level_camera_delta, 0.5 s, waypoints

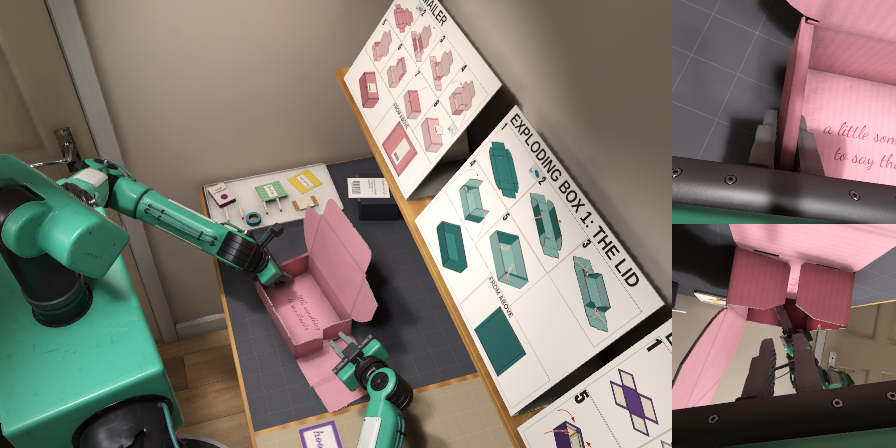R 50 1222 700, -46 45 77, -72 33 -62, 17. L -86 1309 942, 49 83 28, 50 -1 -87, 14. Base. Camera 1335, 3 76 65, 100 -4 0

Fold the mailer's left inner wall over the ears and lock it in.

R557534426517452426483 L502517501503499497500 B500500500
